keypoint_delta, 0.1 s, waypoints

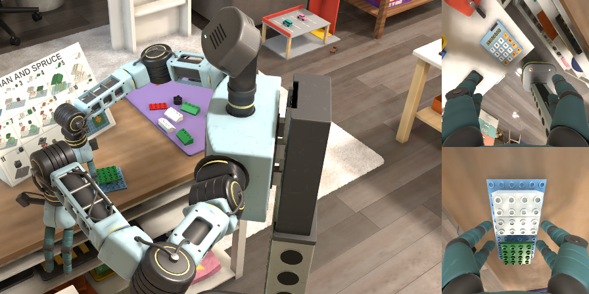R -356 1184 1309, 9 99 6, -36 -2 93, 76, tips 19 -44 131, 19 48 131, -19 44 131, -19 -44 131. L -284 945 834, 0 100 0, 14 0 99, 112, tips 19 66 131, 19 -66 131, -19 -66 131, -19 66 131. Base. Camera 1231, 2 63 78, 100 -3 0

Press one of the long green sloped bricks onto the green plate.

R499494501501500503504501495t500499500i500497500m500502500r500498500 L500500500500500500500500500 B500500500
